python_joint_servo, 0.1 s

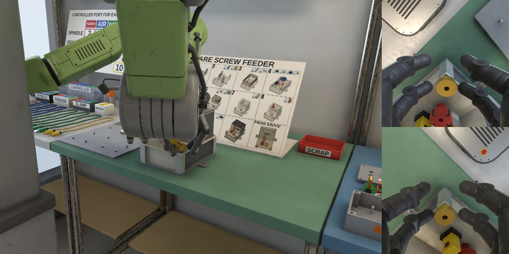R joints -28 -38 49 101 122 146 15, 308 -76 81, 0 0 -100, -70 71 0, 31, tips 18 -23 146, 18 23 147, -18 23 146, -18 -23 147. L joints -30 -31 40 106 116 153 10, 311 64 82, 0 0 -100, 72 70 0, 30, tips 18 23 147, 18 -23 147, -18 -23 147, -18 24 146. Torso joints 817. Base. Camera -265 -447 335, 82 50 -29, 53 -85 3
right.servo_j([-0.487, -0.665, 0.853, 1.760, 2.127, 2.542, 0.263])
right.gripper.move(0.031)
right.move_thumb(0.018, -0.023, 0.146)
right.move_index(0.018, 0.023, 0.147)
right.move_middle(-0.018, 0.023, 0.146)
right.move_ring(-0.018, -0.023, 0.147)
left.servo_j([-0.518, -0.542, 0.698, 1.844, 2.024, 2.667, 0.172])
left.gripper.move(0.030)
left.move_thumb(0.018, 0.023, 0.147)
left.move_index(0.018, -0.023, 0.147)
left.move_middle(-0.018, -0.023, 0.147)
left.move_ring(-0.018, 0.024, 0.146)
torso.move(0.817)
base.move(0.000, 0.000, 0.000)

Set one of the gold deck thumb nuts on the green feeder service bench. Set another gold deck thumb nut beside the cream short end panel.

right.servo_j([-0.486, -0.665, 0.854, 1.759, 2.126, 2.543, 0.262])
right.gripper.move(0.030)
right.move_index(0.018, 0.024, 0.146)
left.servo_j([-0.518, -0.543, 0.701, 1.841, 2.021, 2.671, 0.169])
left.move_thumb(0.018, 0.023, 0.146)
left.move_index(0.018, -0.024, 0.147)
